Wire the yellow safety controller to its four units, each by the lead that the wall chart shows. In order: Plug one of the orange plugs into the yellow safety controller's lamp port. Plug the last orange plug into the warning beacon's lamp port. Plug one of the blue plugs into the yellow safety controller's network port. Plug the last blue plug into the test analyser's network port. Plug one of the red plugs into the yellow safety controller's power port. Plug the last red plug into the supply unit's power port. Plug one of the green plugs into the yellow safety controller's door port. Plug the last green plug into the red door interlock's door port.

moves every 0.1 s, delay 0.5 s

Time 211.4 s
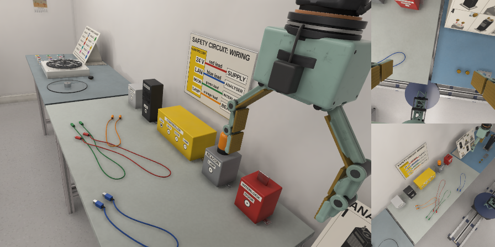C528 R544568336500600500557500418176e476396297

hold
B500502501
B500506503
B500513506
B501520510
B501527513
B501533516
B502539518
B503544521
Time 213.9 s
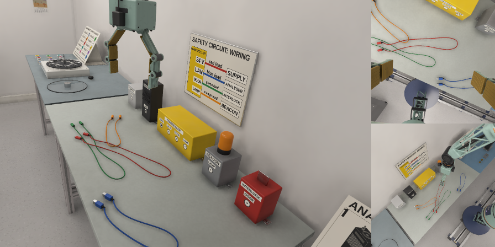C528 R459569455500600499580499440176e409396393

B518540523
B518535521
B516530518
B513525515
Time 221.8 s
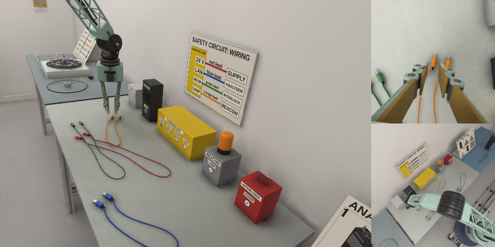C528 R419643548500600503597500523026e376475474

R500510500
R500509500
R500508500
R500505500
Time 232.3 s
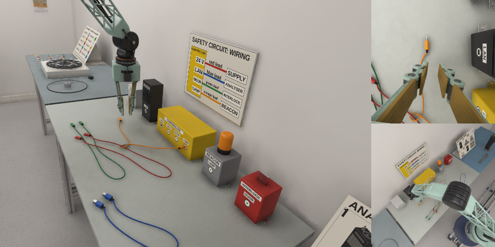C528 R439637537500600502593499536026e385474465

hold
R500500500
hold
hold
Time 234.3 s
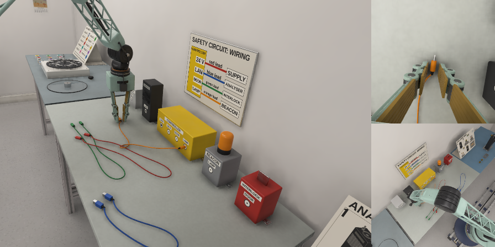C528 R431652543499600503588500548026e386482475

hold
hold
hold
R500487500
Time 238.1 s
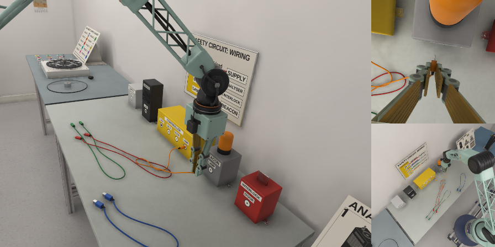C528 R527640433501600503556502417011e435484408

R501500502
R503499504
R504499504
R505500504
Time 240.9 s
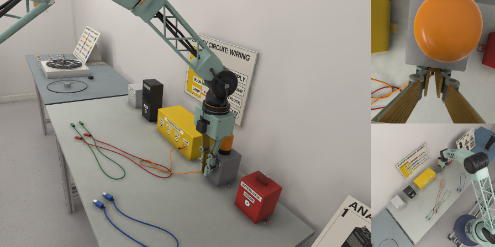C528 R535642438503600501555500417012e439490411

hold
R498488498500499500500
R494477496501497500500
R485475492502491500500
R478484489503485501500
R473493487503482501500
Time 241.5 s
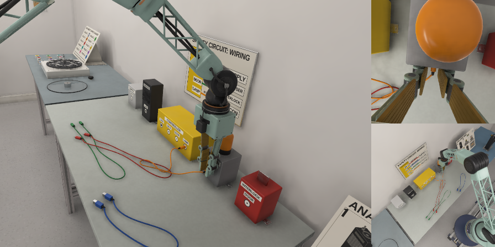C528 R535641438503600502555500417025e439490411

R472498487503482501500
R473501488503482502500
R474502488503481502500
R475501488503481502500
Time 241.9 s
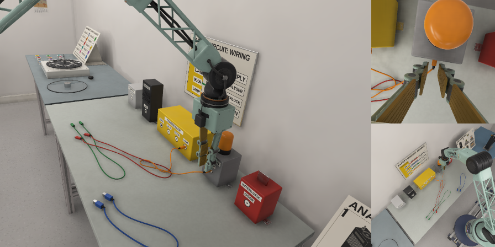C528 R533635437504600503558500419025e434484409

R475501488503482501500
R477502489503482501500
R476501489503481502500
R477502489503481502500
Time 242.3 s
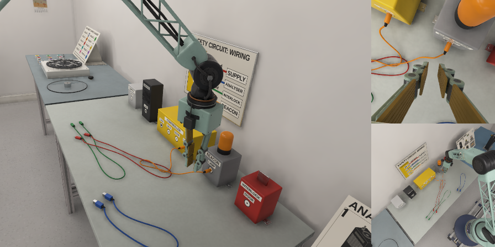C528 R520633431502600508580503440025e427476404

R477502489503482502500
R478501490503482502500
R478501490503481502500
R478501489503481502500
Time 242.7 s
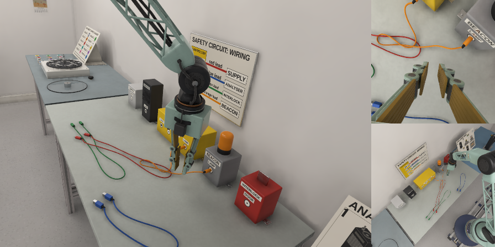C528 R509633427499599513593505465025e423471399

R477502489503482502500
R478502490503482501500
R477501490503481501500
R477500489503481501500
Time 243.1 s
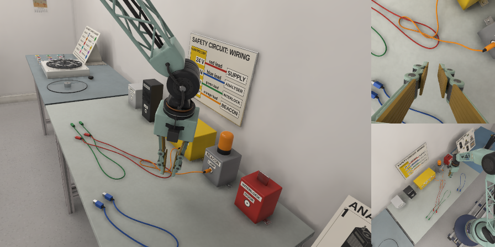C528 R500634423495599516599507489025e420468395

R477501489503482502500
R477502489503482502500
R476502489503481502500
R475501488503481501500
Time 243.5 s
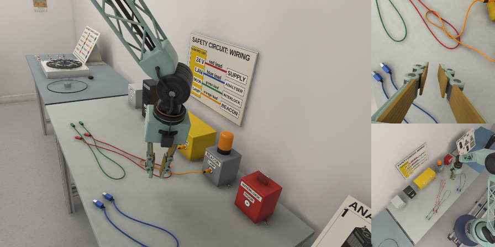C528 R489635418489598519598507521025e418466392

R474502488503482501500
R474502487502482501500
R473503487502481502500
R472505487502482502500
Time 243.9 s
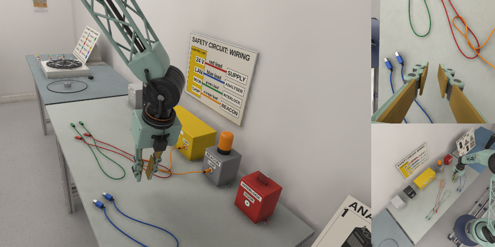C528 R479635414483597520588505547025e416464389

R474509488502483501500
R481513491502488501500
R491514495501493501500
R496510498
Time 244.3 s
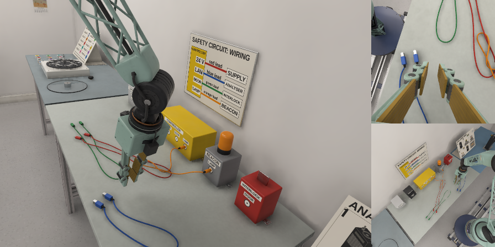C528 R468636409478596520572502570025e413462387

R499503500499499501500
hold
hold
R500506501
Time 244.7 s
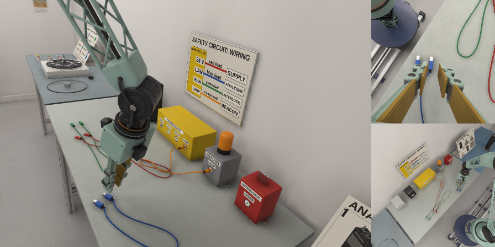C528 R457639405474595518553499585025e413462385

R500513501500499500500
R500514501
R500511500
R500509500
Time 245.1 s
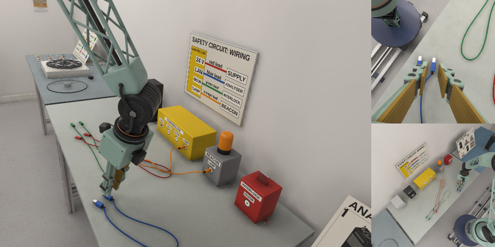C528 R456642404472595517551499586025e415463385

R500509500
R500509500
R501508500
R501505500
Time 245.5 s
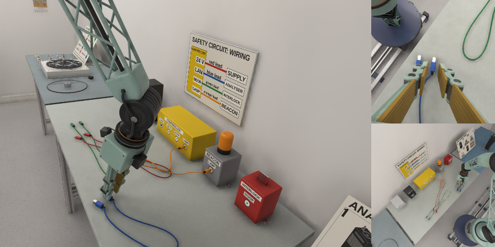C528 R456646405471594516550500587025e418466386

hold
hold
R499500500500500500474
hold
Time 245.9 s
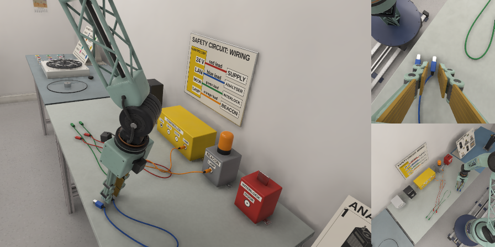C528 R456650405472594516550500587025e421468386

R500500500
hold
hold
hold
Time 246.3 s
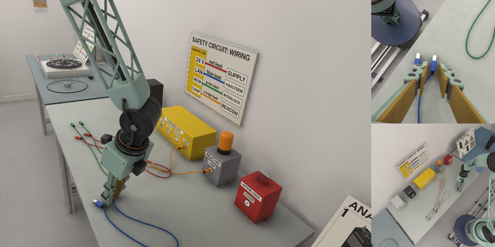C528 R456651405472594516550500587025e422469386

hold
hold
R500487500499500500500
R500474502498501500500
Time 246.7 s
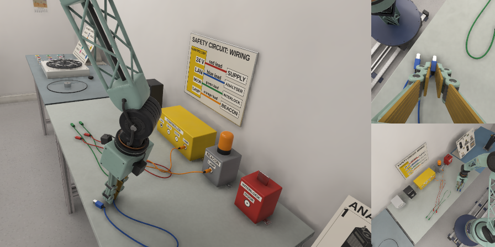C528 R456651405472594516550500587012e422469386

R500467509493505501500
R501470518487509502500
R501480529484511501500
R501492536485511498500
R501500538486511495500
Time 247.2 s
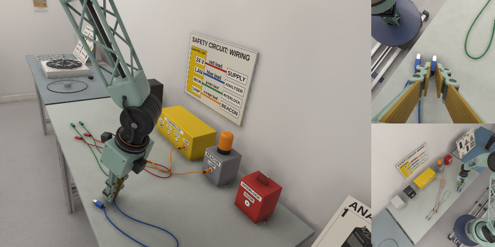C528 R456650405472594516550500587012e420468386

R501501536488511492500
R501500534490512489500
R501500533492512487500
R501500533494512486500
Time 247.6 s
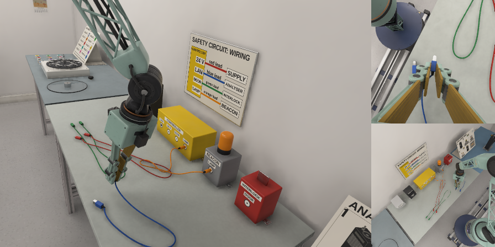C528 R457637414473596503561515577012e411461395

R501501532495512486500
R501500532496512486500
R502500532497512486500
R502500532498513486500
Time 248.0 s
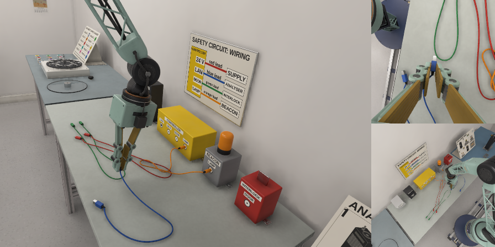C528 R458637429483598488576521562012e406461411

R501501532499513486500
R501500533499513486500
R501500533498513485500
R501500531497513485500
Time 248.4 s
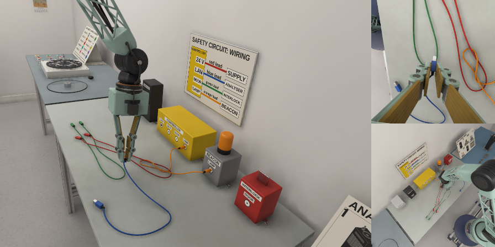C528 R459637443500598481589509545012e399460423

R501500530497512486500
R502501529496512486500
R501501528496512485500
R501501527495510484500
